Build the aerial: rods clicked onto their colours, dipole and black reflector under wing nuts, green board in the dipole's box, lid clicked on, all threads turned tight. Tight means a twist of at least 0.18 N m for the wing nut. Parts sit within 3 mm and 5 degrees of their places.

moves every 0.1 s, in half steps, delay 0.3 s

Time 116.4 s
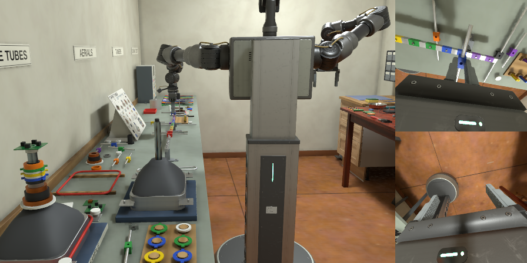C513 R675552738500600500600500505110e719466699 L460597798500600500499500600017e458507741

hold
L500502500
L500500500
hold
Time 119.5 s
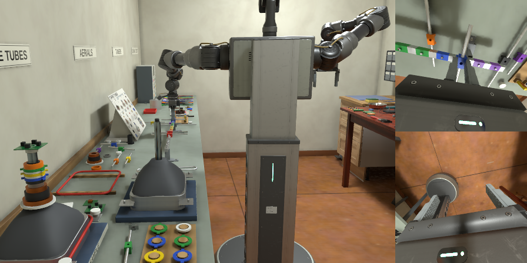C513 R675552738500600500600500505110e719466699 L459608798500600500498500600017e460514742

hold
hold
hold
L500500500
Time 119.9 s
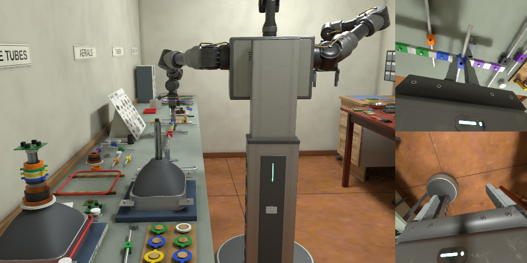C513 R675552738500600500600500505110e719466699 L459608798500600500498500600017e460514742

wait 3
L500500500500500500510
L500500500500500500508
hold
hold
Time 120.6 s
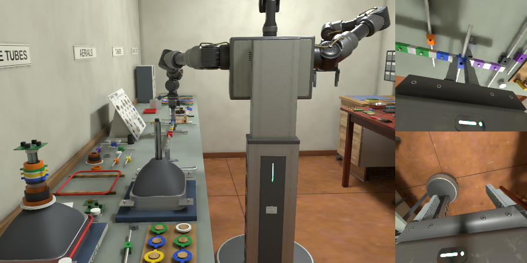C513 R675552738500600500600500505110e719466699 L459608798500600500498500600017e460514742

L500494500
L500472498
L499450490500500498500
L489444460501496492500
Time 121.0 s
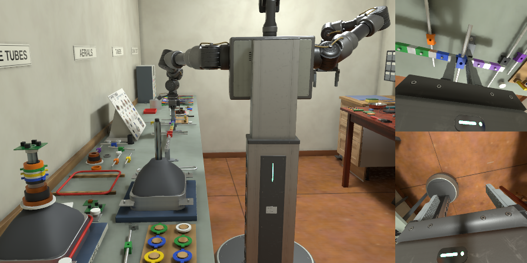C513 R675552738500600500600500505110e719466699 L459608798500600500498500600025e460514742

L477456428500494486500
L470478407500494482500
L468498403501494480500
L476520424500494484500
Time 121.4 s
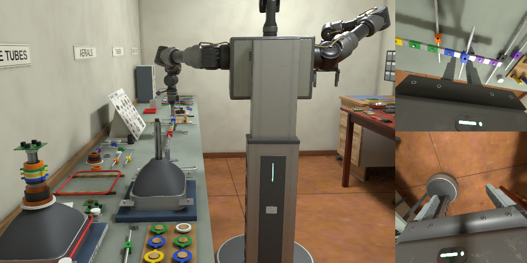C513 R675553738500600500600500505110e719466699 L458599794503600501497500600025e455509738

L486530450499496490500
L497530477499498494500
L499524492
L500514500
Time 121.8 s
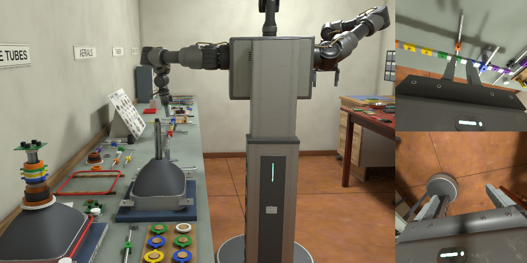C513 R674552737500600500600500505110e719466699 L453599777514599502493500600025e438509720

L500506500
hold
hold
hold
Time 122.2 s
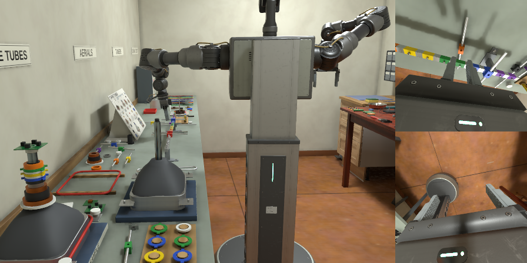C513 R675552738500600500600500505110e719466699 L453603775516599501492500600025e437511718

hold
L500500500
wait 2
L502508498500498500500
L504518499
L506536499500498500500
L508550501
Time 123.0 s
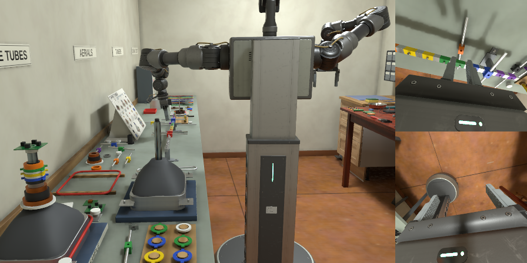C513 R675552738500600500600500505110e719466699 L453603775516599501492500600025e437511718

L510560501e512526514
L512564502e514526514
L510558499e513526512
L506546499e511522510
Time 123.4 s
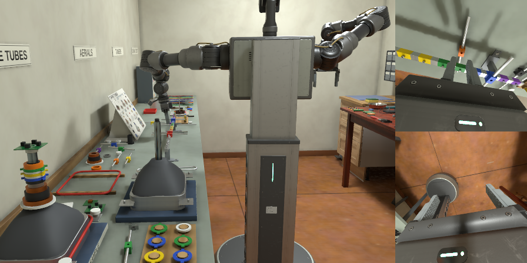C513 R675552738500600500600500505110e719466699 L454608775516599501491500600025e438515719

L504530501
L502520500
L504510501
hold
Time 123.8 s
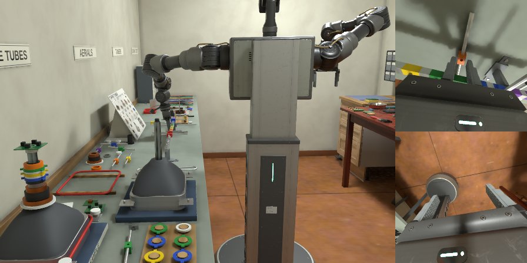C513 R675552738500600500600500505110e719466699 L456621775516599501491500600025e440520722

hold
L498500500500500500475
hold
L500500500
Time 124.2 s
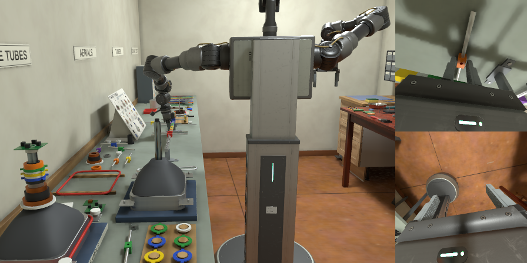C513 R675552738500600500600500505110e719466699 L456624775516599501491500600025e441521723

hold
L498498500
L488490498
L476480497
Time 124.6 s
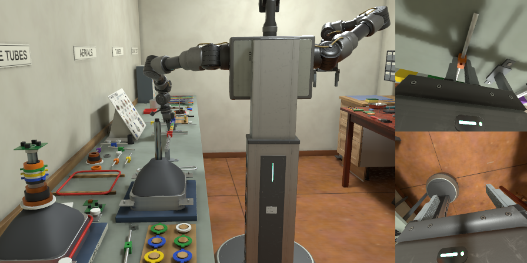C513 R675552738500600500600500505110e719466699 L456624775516599501491500600017e441521723

L458476494
L444478495
L428484493
L418488493
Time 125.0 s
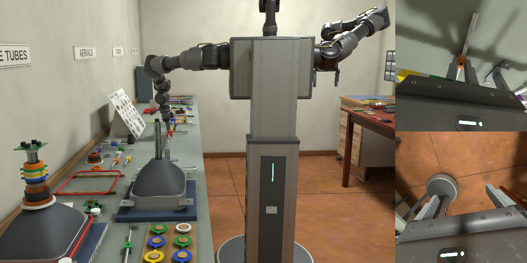C513 R675552738500600500600500505110e719466699 L454622775516599501491500600017e441520722

L419480487
L430466483
L457436476
L486414468
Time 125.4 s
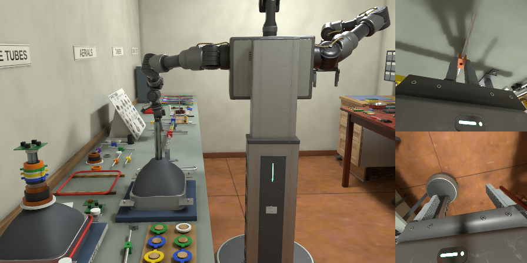C513 R675552738500600500600500505110e719466699 L440619774517599501491500600017e439519720

L518414452500502500500
L541430435500504500500
L559456423498506500500
L567478420
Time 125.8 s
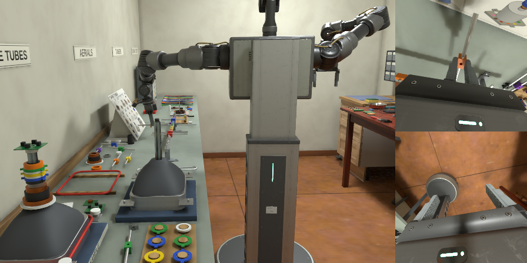C513 R675552738500600500600500505110e719466699 L431608769516599502491500600017e434513714

L576492417498504498500
L576498417500504498500
L577502417500504500500
L573506421500504500500
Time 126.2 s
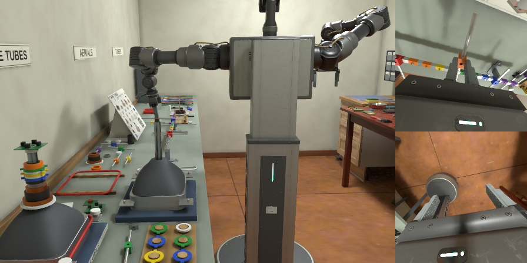C513 R675552737500600500600500505110e719466699 L441597755516599501494500600017e426509697

L561514433498504498500
L543520453
L523524477
L509522491500502500500
